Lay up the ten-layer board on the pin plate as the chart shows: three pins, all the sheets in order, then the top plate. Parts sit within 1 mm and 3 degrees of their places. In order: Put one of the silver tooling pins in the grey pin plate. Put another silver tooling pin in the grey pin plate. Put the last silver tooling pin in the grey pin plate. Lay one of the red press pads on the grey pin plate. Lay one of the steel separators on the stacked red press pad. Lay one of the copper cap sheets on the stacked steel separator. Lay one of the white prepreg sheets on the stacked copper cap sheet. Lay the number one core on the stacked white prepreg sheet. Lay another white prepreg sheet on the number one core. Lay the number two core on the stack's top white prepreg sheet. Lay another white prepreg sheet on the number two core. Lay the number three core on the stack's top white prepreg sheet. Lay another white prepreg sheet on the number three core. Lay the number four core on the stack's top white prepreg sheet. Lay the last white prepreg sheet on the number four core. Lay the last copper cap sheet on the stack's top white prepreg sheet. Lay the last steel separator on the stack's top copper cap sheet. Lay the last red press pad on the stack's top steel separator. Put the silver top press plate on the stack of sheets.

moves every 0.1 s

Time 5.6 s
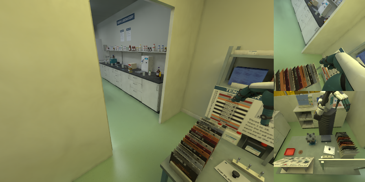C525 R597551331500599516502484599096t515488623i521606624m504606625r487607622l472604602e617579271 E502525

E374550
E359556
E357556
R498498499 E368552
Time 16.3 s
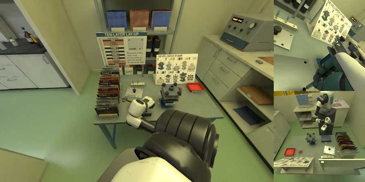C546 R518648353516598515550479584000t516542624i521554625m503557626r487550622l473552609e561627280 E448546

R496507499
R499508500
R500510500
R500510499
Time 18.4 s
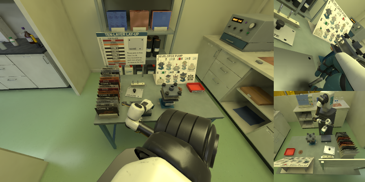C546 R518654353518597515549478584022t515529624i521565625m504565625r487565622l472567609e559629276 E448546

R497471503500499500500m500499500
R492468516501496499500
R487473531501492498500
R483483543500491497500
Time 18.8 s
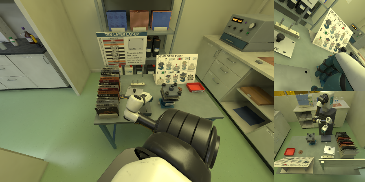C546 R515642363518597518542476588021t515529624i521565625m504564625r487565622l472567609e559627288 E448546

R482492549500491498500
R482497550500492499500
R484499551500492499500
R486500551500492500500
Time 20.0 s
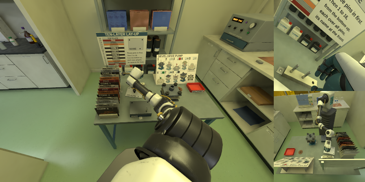C546 R503645430507598519506480598021t515529624i521565625m504564625r487565622l472567609e539612325 E448546

R501513540500490504500
R501518528500491504500
R500522516500493503500
R500523506500496502500
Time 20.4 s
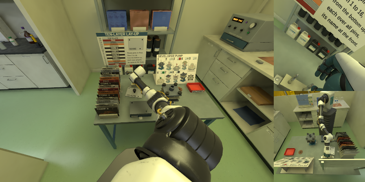C546 R503653441500598518496482598021t515529624i521565625m504564625r487565622l472567609e530607331 E448546

R499521500500498501500
R499518497
R500514497
R500509498
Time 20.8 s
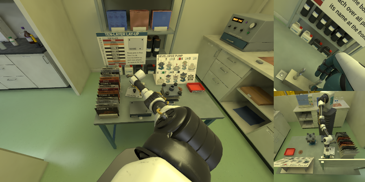C546 R503661441499598518495482598021t515529624i521565625m504564625r487565622l472567609e526607331 E448546

R500502498
hold
hold
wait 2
R501497498
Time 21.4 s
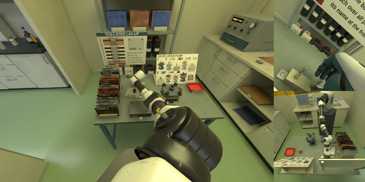C546 R503662441499598518495482598021t515529624i521565625m504564625r487565622l472567609e525607331 E448546

R502496498
hold
hold
hold
Rt500504500i500496500m500495500r500495500l500495500
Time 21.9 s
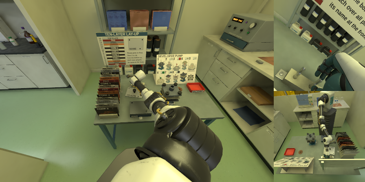C546 R504661441499598518495482598021t515529624i521565625m504564625r487565622l472567609e526608331 E448546

hold
Rt500504500i500496500m500495500r500494500l500495500
Rt499504500i500496500m500495500r500494500l500495500
Ri500496500m500495500r500494500l500495500
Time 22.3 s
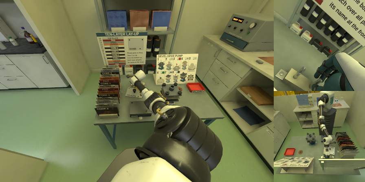C546 R504661441499598518495482598010t515534624i521559625m504557625r487557622l472560609e526608331 E448546

Rt500504500i500496500m500495500r500494500l500495500
Rt500504500i500496500m500495500r500495500l500495500
Rt500504500i500496500m500495500l500495500
Rt500499500i500495500m500499500
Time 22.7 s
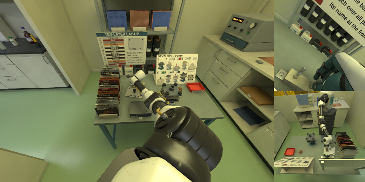C546 R503661441499598518495482598003t515536625i521555626m504553626r487552622l472554609e526608331 E448546

Rt500503499i500499499m500499499r500497500l501496500
Rt501508497i500498498m500498498
Rt501513496i499497498m501497498
R500496498t501508498i499497499
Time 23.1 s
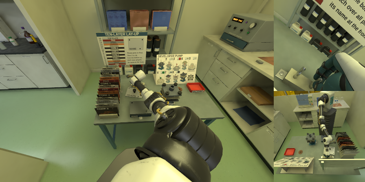C546 R504661441499598518495482598000t516539624i521556625m504553625r487549622l473551609e526608331 E448546

R500490498t500506498i499496499
R501483498i500495498
R500477497
R501473495501502500500
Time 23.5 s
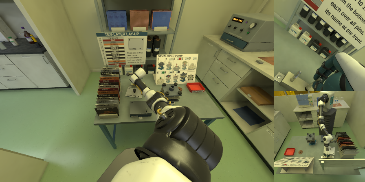C546 R504654441500598518495482598001t516538624i521555625m504553625r487549622l473551609e529607331 E448546

R504471488501506500500
R506472477500509500500t500507498
R509479465500511500500t500508498i499495499m500497499
R512487456499513500500t500510497i499494498
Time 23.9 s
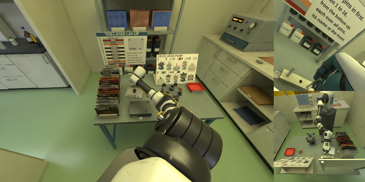C546 R507645430502598519509481598001t516539624i521555625m504553625r487549622l473551609e542609327 E448546

R514494451499514500500
R514497448499513500500i500493498m500496499r500499500
R515500447499513500500m500496498
R515500448499513500500
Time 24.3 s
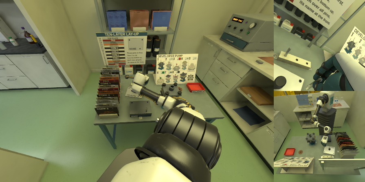C546 R513644408505598518528481594000t515539624i522555625m504552626r487548622l473551609e559609320 E448546

R515501448499513500500
R515501448499512500500
R515501450499512500500
R515501453499511500500
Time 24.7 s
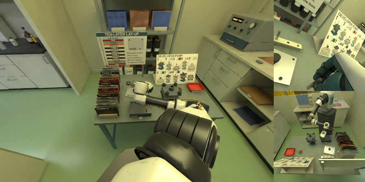C546 R520645387508598517545481588000t515539624i522554625m504552625r487548622l473551609e573603315 E448546

R513502460499509500500
R509502470499507500500
R504501484
R500500495
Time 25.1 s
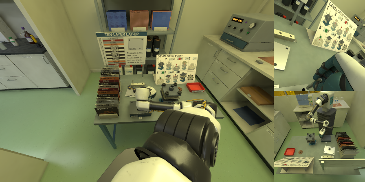C546 R523646377509598516551482584000t515539624i522554625m504552625r487548622l473551609e579599312 E448546

hold
hold
hold
hold
R498499500
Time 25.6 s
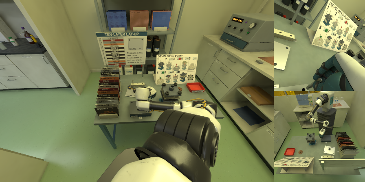C546 R523646376509598515551482584000t515539624i522554625m504552625r487548622l473551609e579599312 E448546

R497500500
hold
R497500500
hold
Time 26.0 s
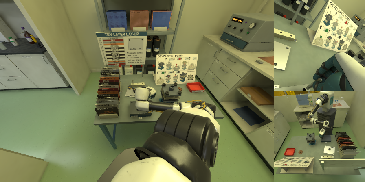C546 R523646377509598515551482584000t515539624i522554625m504552625r487548622l473551609e578601311 E448546

hold
R498502499501500499500
R498506499502500499500
R498508498
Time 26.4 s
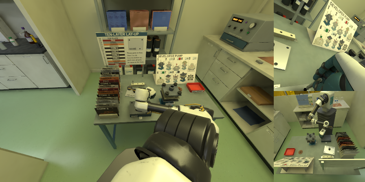C546 R523648377510598516551481584000t515539624i522554625m504552625r487548622l473551609e576606308 E448546

R498507499
R498508499
R499510499
R499511500
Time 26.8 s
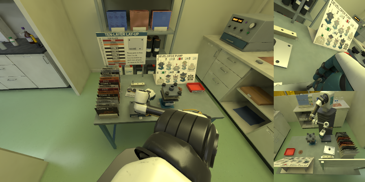C546 R523652377510598517551480584000t515539624i522554625m504552625r487548622l473551609e573611304 E448546

R499509499
R498505499t501509497i499493497m500497499
hold
R499499500
